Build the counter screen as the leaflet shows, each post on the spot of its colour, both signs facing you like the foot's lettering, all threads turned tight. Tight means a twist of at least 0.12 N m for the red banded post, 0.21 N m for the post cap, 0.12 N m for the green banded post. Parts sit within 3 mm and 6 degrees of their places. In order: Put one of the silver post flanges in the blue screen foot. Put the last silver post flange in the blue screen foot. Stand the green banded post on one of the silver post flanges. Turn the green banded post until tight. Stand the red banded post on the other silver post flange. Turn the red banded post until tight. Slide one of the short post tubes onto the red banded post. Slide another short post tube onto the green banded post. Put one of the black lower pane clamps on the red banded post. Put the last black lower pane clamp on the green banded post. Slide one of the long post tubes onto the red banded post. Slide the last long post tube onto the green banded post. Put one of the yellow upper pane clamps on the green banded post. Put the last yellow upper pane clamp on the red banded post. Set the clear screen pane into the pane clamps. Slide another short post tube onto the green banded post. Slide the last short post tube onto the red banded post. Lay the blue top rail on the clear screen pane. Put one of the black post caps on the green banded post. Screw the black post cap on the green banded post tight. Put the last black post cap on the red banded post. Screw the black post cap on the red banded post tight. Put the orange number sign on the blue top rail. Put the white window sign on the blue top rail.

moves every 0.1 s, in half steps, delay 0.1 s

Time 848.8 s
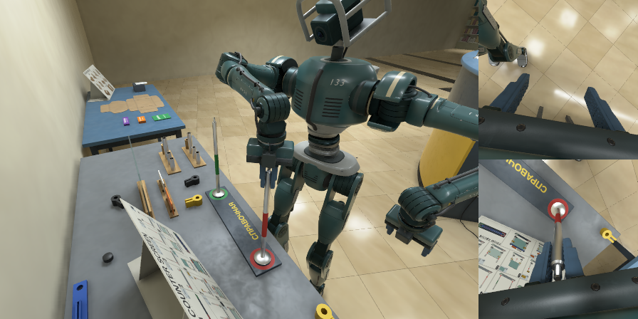C531 R520598382500600500596500472016e494536452 L619639368536590525558500418082e668561369

R498498501501612502500
R498498501501612502500e510478502
R498498501501612502500
R499496503503612501500e513478499
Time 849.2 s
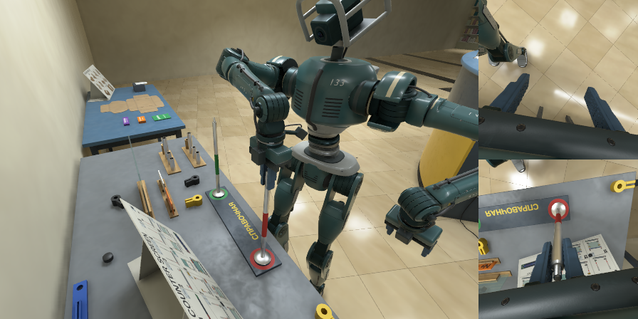C531 R520598382500600499545499411016e495533453 L619639368536590525558500418082e668561369

R501496502503612501500
R501496502503612503500
R503496501503610503500e519478498
R503496501503604501500
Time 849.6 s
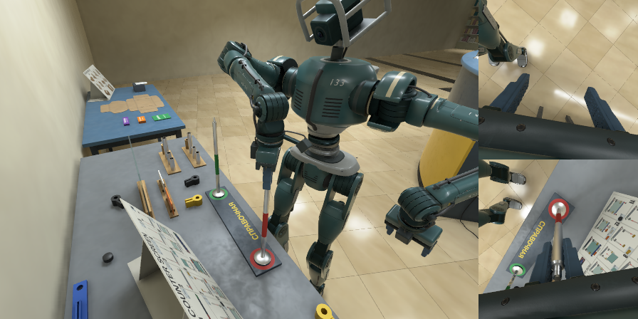C531 R520598382500600499465499406016e496529454 L619639368536590525558500418082e668561369

R503496501503566501500
R502496499502524499514
R502496499502504499500
hold
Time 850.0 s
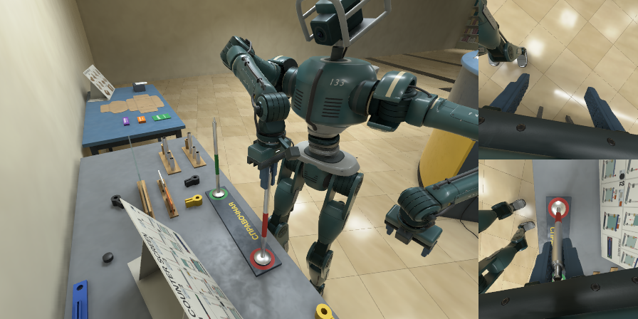C531 R520598383499600499424499435016e499526453 L619639368536590525558500418082e668561369

hold
hold
hold
hold
